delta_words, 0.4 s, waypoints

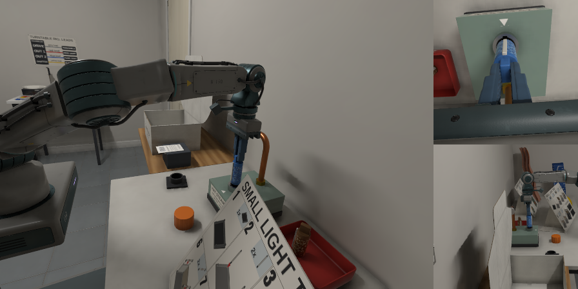R 85 258 557, 0 100 -1, -43 1 90, 11. Camera 462, 3 38 93, 100 -7 0

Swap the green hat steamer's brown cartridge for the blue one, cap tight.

R right 1 down 5 tipaway 0 close 10
